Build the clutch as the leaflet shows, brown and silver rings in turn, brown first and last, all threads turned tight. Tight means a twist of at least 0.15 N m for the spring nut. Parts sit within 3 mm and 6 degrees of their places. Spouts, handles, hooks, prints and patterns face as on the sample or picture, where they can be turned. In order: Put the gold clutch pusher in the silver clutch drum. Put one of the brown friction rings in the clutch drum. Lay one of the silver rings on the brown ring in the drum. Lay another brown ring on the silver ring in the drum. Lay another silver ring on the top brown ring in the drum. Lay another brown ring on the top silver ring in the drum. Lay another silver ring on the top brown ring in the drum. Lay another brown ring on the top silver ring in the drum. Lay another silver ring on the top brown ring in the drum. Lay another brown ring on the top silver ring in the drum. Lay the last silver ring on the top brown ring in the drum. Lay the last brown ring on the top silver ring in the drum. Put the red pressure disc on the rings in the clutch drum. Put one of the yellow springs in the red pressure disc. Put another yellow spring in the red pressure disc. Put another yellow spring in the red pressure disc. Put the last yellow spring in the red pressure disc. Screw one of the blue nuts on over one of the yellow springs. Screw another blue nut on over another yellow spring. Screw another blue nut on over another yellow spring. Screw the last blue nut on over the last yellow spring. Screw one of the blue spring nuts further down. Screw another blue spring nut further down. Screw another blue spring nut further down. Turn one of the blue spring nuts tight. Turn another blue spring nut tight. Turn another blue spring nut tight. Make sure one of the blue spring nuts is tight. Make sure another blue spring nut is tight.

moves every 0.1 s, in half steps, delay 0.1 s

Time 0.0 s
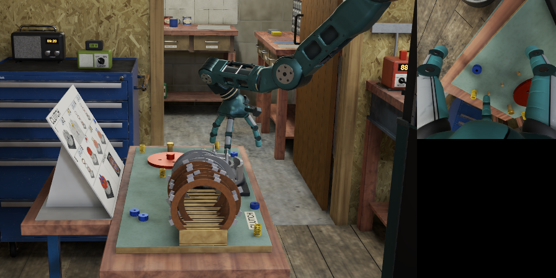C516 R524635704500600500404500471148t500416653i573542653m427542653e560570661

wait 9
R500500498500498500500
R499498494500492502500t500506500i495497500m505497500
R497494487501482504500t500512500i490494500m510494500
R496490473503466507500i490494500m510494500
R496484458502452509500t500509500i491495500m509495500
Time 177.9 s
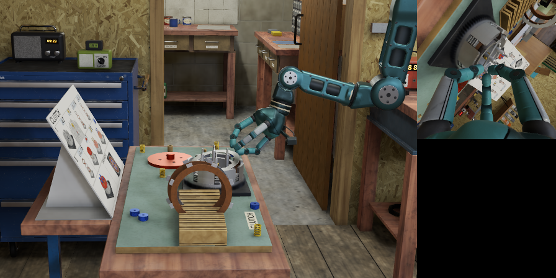C516 R525621653425553461453415475010t500484652i511506651m489506651e625583662

R498516498513496476500t500491500i510506501m491505500
R493520496511498478500t500498501i504503501m496502500
R493522496508500483500t500494501i507504501m493504500
R495522497507498487500t500493500i506504500m493504500
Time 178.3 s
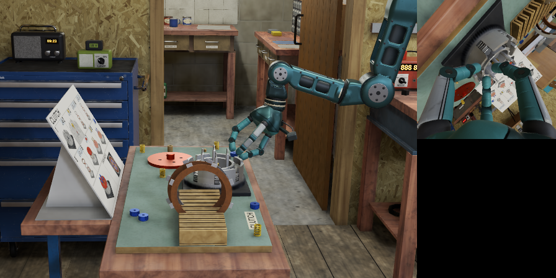C516 R525625654436569465440427467025t500478652i518510652m483510652e617581662

R498520498t500492500
R498518500t500495500
R500514500t500499500
R500508500
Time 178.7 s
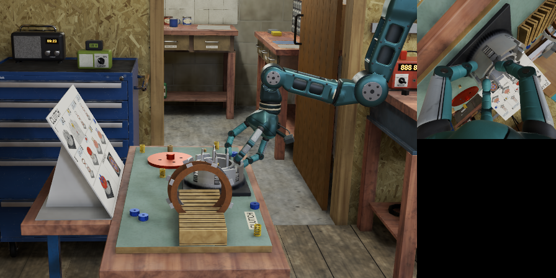C516 R525629653441573467436432464039t500471652i524514652m477514652e613581662

hold
hold
R500500500
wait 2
R500494500498500502500
R504486499495502505500
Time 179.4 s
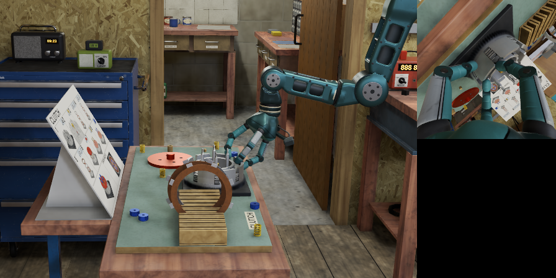C516 R525630653440573467436432464040t500472652i524514652m476514652e613581662

R513470495490508508500
R522456484483516511500t500502500i498499500m502499500
R529446461472528508500t500508500i493496500m507496500
R530444437463542502500t500507500i495497500m505497500
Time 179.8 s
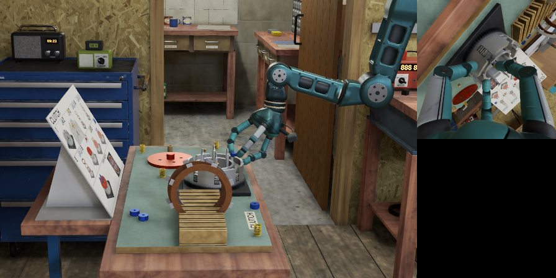C516 R527624652435568465438426473039t500472652i524514652m476514652e619582662

R520450414458552497500t500508497i490494496m510494496
R511460398455558491500t500501500i499499500m501499500
R500470392453558488500t500503501i497498501m503498501
R494474391452558486500t500501502i500500502m500500502
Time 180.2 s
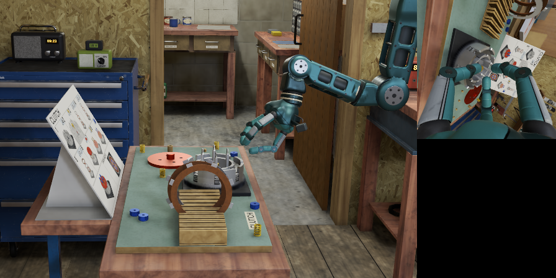C516 R531614636424559473436425516021t500480651i516509650m484509650e626583660

R490476392452556486500t500503501i498499501m502499501
R488478391454554484500t500511495i486492493m514492493
R486482393454554484500t500502500i499499500m501499500
R484482392454554484500
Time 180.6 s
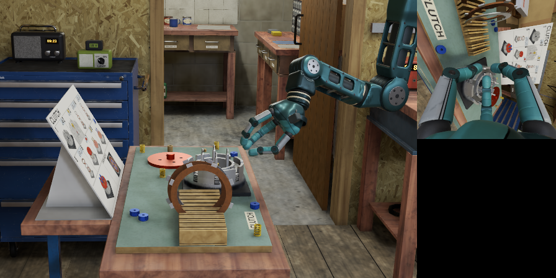C516 R529609614422560485445445563015t500484652i514508652m486508652e624582657

R480486392452554484500
R474490392450554483500t500498501
R468500401454550484500
R465506415460542487500
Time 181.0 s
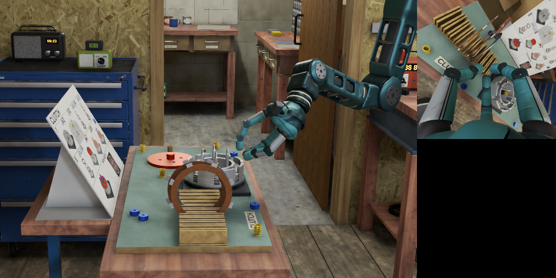C516 R526606592425566494472477593016t500484652i514508652m486508652e616580648

R468510438471530492500
R475510462483518494500
R485508485492508498500
hold
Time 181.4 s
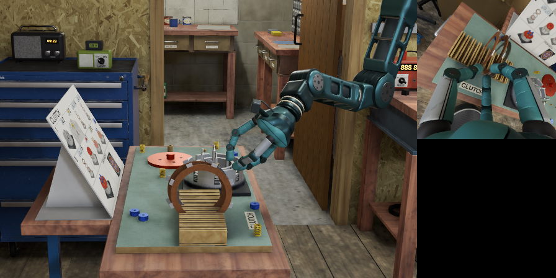C516 R520608578430571496494499600017t500484653i515508652m486508652e609577640

hold
R500498502
hold
hold
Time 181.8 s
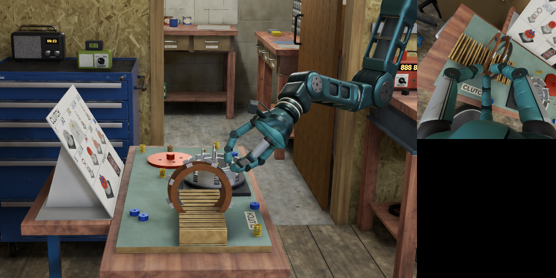C516 R519608578429571496495500600017t500484653i515508652m486508652e609576640

R498502500
R496504501
R489508502
R487512503
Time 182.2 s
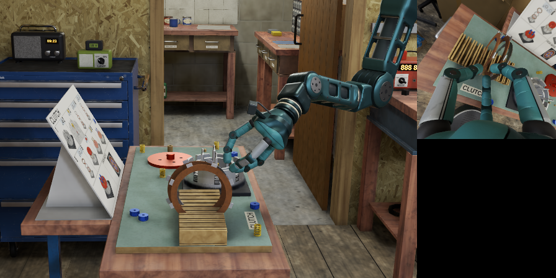C516 R518609578429571496494500600017t500484653i515508652m486508652e609576639

R483516503
R479518502
R480520500
R484518501t500503500i498499500m502499500
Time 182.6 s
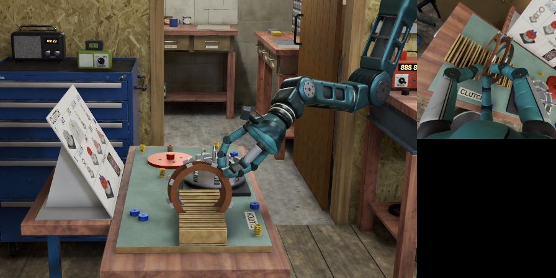C516 R515612578429571496495500600017t500484653i515508652m486508652e607575639

R488512499t500505500i496498500m504498500
R492508498t500505500
Rt500505500i496498500m504498500
Rt500505500i496498500m504498500
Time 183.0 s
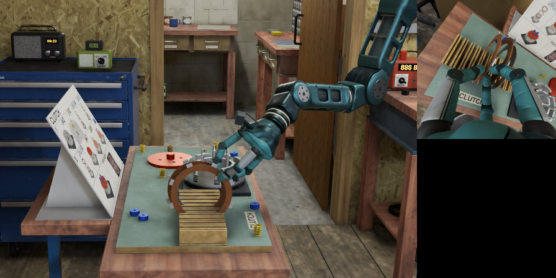C516 R512615578429571496494500600009t500488653i512507652m489507652e605574638

Rt500501500i496497500m504498500
Ri495497500m500500499
Ri494497499m499500499
Rt500504499i498499499m502499499
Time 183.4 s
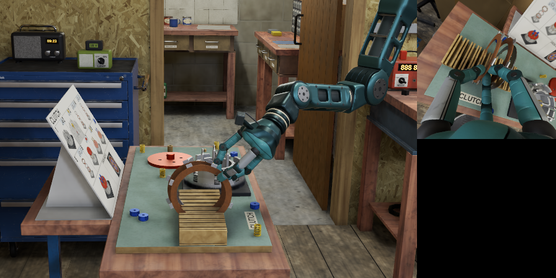C516 R512614578429571496494500600006t500488653i509505654m490506653e604574638

Rt500515492i484491488m517490490
Rt500526484i471483475m530483477
Rt500533476i464479464m536479467
R500492502i466480466m533481468
R500484502i470482470m528483473
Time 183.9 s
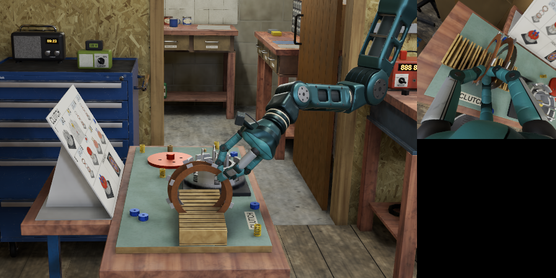C516 R512615578429571496494500600000t500489653i503502650m497502649e605574638

R500470502i469482468m528484474
R502456500i469482469m529483471
R507436497i469482468m530483470
R513422495502498500500
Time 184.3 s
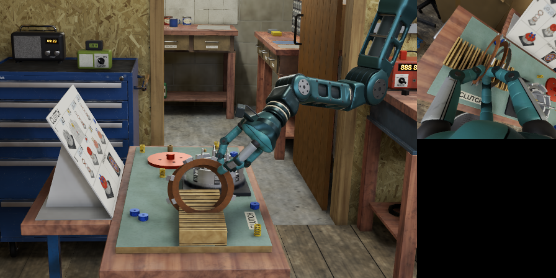C516 R513609578429571496494500600000t500489653i503502650m497502649e604574638

R522404492506494501500
R533396491512490501500
R540398496520486502500
R543410511529482506500
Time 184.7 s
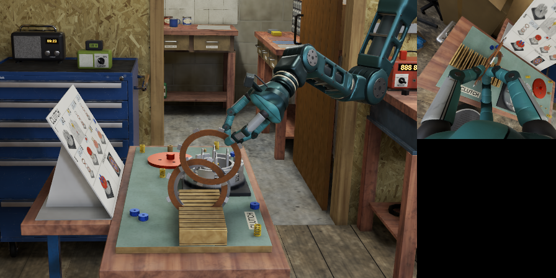C516 R517591576429571496490496599000t500489653i503502650m497502649e603573636

R540436535541480509500
R532468560551478511500
R519504584559478512500
R508532600561480513500
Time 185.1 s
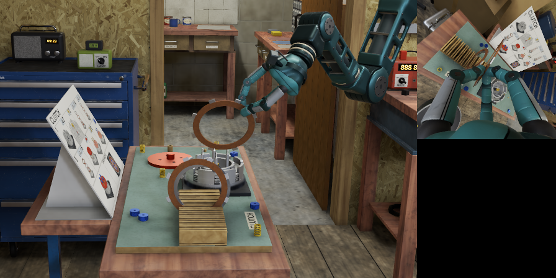C516 R525577583425566504478470593000t500489653i503502650m497502649e603572633

R500552606563484511500
R498560608561484511500
R495564609560484508500
R495566609558484508500
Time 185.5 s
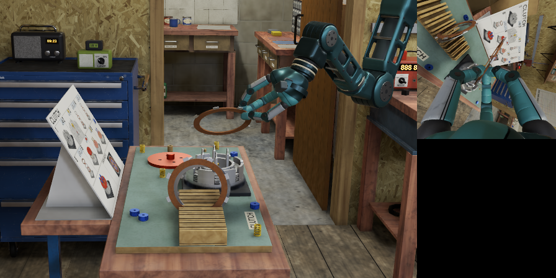C516 R525585605418554520471432567000t500489653i503502650m497502649e610577641

R496570607556484508500
R497570602554484507500
R498566589546486506500
R497558571538490504500
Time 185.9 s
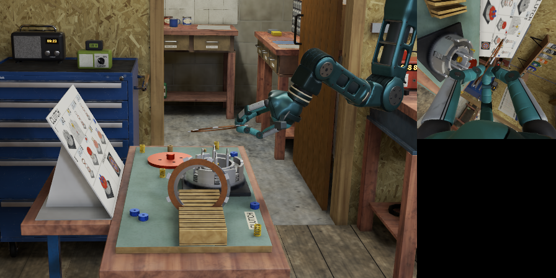C516 R524599627413540529469410532000t500489653i503502650m497502649e620582651

R498544549526494503500
R498528528516496501500
R499512512
hold
